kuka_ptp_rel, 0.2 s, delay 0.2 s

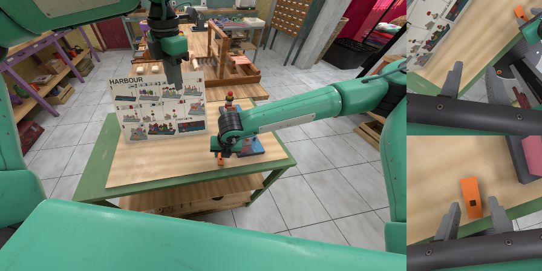R joints 102 21 -113 122 -100 69 97, 452 -28 58, 16 2 -99, 8 -100 -1, 41. L joints 121 39 -93 107 -63 98 27, 501 149 346, 1 0 -100, -67 -74 -1, 34. Torso joints 618. Base. Camera 132 11 554, 64 9 -76, 14 -99 0

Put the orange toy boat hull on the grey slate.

R: PTP_REL {A1 -0.36, A2 -0.18, A3 -0.18, A4 -0.31, A5 -0.37, A6 -0.14, A7 0.01}
